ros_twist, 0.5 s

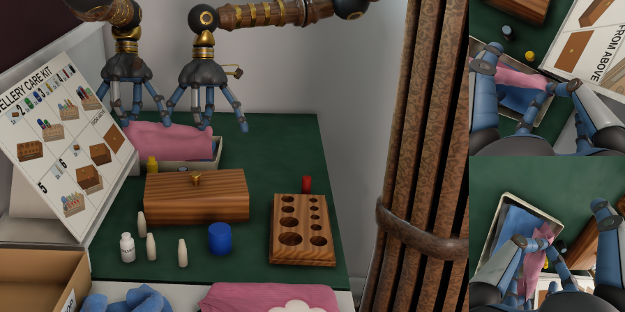R 521 242 110, -25 19 -95, -60 74 30, 0, tips 0 -10 175, 116 0 177, 0 9 173, -116 0 177. L 612 421 134, -31 22 -93, -55 75 36, 0, tips 0 10 175, 116 0 177, 0 -9 173, -116 0 177. Base. Camera -606 883 652, 75 -49 -44, -55 -83 -1

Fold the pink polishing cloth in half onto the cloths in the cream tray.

right_twist: {linear: {x: -0.020, y: 0.014, z: -0.002}, angular: {x: 0.00, y: 0.00, z: 0.00}}
right_gripper: {position: 0.000}
right_thumb: {thumb_x: 0.000, thumb_y: 0.000, thumb_z: 0.000}
right_index: {index_x: 0.000, index_y: 0.000, index_z: 0.000}
right_middle: {middle_x: 0.000, middle_y: 0.000, middle_z: 0.000}
right_ring: {ring_x: 0.000, ring_y: 0.000, ring_z: 0.000}
left_twist: {linear: {x: 0.000, y: 0.006, z: -0.010}, angular: {x: 0.00, y: 0.00, z: 0.00}}
left_gripper: {position: 0.000}
left_thumb: {thumb_x: 0.000, thumb_y: 0.000, thumb_z: 0.000}
left_index: {index_x: 0.000, index_y: 0.000, index_z: 0.000}
left_middle: {middle_x: 0.000, middle_y: 0.000, middle_z: 0.000}
left_ring: {ring_x: 0.000, ring_y: 0.000, ring_z: 0.000}
cmd_vel: {linear: {x: 0.000, y: 0.000}, angular: {z: 0.000}}
